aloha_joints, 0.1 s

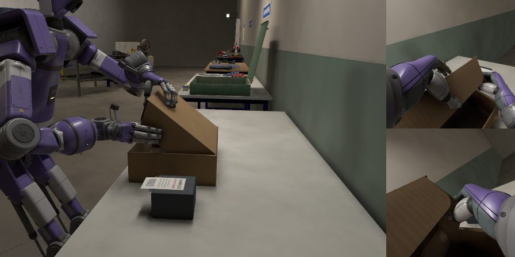R joints 37 40 -61 118 -61 -91 165, 484 -187 972, 98 15 -13, 18 -95 24, 0, tips 14 38 125, 20 54 125, 3 51 126, -12 50 120. L joints 72 27 -58 123 31 -68 59, 461 -83 1037, 10 -44 -89, -87 39 -29, 80, tips 15 1 125, 21 -94 125, 4 -95 125, -13 -95 122. Torso joints 467. Base. Camera 685 -1186 1251, -9 96 -25, 100 9 1
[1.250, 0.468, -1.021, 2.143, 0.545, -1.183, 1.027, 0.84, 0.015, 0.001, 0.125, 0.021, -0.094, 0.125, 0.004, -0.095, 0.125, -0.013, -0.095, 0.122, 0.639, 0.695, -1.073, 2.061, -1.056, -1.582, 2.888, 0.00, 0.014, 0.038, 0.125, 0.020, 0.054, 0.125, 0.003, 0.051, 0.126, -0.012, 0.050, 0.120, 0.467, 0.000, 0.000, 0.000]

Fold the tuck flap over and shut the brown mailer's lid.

[1.246, 0.471, -1.022, 2.139, 0.537, -1.172, 1.023, 0.68, 0.011, -0.004, 0.125, 0.021, -0.095, 0.125, 0.004, -0.095, 0.125, -0.013, -0.095, 0.122, 0.637, 0.697, -1.074, 2.063, -1.055, -1.581, 2.887, 0.00, 0.014, 0.037, 0.125, 0.020, 0.055, 0.125, 0.003, 0.052, 0.126, -0.012, 0.052, 0.120, 0.467, 0.000, 0.000, 0.000]
